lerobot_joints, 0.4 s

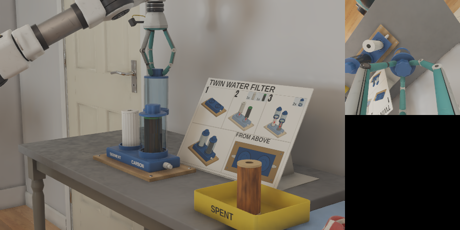R joints 131 29 -117 60 -61 97 -164, 666 -181 280, 0 0 -100, 98 17 0, 40, tips 0 -25 198, 23 15 199, -23 14 199. Torso joints 248. Camera -491 -1642 444, 64 75 -17, 76 -65 -1
{"j1.pos": 131.0, "j2.pos": 29.2, "j3.pos": -117.0, "j4.pos": 60.0, "j5.pos": -60.8, "j6.pos": 96.5, "j7.pos": -164.4, "grip.pos": 23, "thumb_x.pos": 0.0, "thumb_y.pos": -24.8, "thumb_z.pos": 198.1, "index_x.pos": 23.5, "index_y.pos": 15.0, "index_z.pos": 199.4, "middle_x.pos": -22.9, "middle_y.pos": 14.2, "middle_z.pos": 199.1, "t1.pos": 248.2}

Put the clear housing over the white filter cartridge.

{"j1.pos": 140.8, "j2.pos": 38.5, "j3.pos": -115.4, "j4.pos": 73.7, "j5.pos": -59.8, "j6.pos": 102.7, "j7.pos": -164.5, "grip.pos": 15, "thumb_x.pos": 0.0, "thumb_y.pos": 6.7, "thumb_z.pos": 186.6, "index_x.pos": -17.4, "index_y.pos": -11.2, "index_z.pos": 179.4, "middle_x.pos": 17.9, "middle_y.pos": -9.9, "middle_z.pos": 180.1, "t1.pos": 248.4}
